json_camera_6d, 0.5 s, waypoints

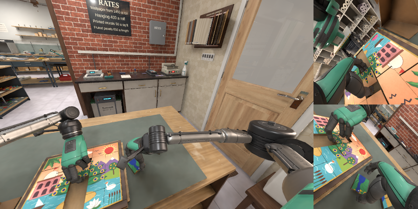R -90 237 444, -5 89 46, -69 -37 62, 73, tips 15 3 124, 24 91 125, 7 90 126, -10 40 66, -22 39 59. L -294 256 409, 11 85 51, -35 -45 82, 52, tips 16 -13 124, 24 -81 125, 6 -80 125, -10 -43 56, -22 -42 51. Base. Camera 467, 5 -88 -47
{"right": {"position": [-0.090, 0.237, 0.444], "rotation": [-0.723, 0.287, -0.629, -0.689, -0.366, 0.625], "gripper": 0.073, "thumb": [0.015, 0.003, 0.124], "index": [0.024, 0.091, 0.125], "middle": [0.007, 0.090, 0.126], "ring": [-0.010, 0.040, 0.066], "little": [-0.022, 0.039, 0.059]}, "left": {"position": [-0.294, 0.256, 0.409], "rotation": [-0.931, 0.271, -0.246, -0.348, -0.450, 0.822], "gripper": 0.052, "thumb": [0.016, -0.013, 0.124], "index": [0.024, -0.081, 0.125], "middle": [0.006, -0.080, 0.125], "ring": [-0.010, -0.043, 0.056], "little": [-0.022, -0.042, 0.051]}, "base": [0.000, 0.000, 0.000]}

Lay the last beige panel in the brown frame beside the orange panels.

{"right": {"position": [-0.090, 0.237, 0.444], "rotation": [-0.723, 0.287, -0.629, -0.689, -0.366, 0.625], "gripper": 0.064, "thumb": [0.015, 0.009, 0.124], "index": [0.024, 0.087, 0.125], "middle": [0.007, 0.087, 0.125], "ring": [-0.010, 0.040, 0.065], "little": [-0.021, 0.039, 0.059]}, "left": {"position": [-0.296, 0.252, 0.408], "rotation": [-0.940, 0.257, -0.227, -0.337, -0.576, 0.745], "gripper": 0.061, "thumb": [0.015, -0.008, 0.124], "index": [0.024, -0.087, 0.125], "middle": [0.006, -0.086, 0.125], "ring": [-0.010, -0.042, 0.057], "little": [-0.021, -0.041, 0.052]}, "base": [0.000, 0.000, 0.000]}
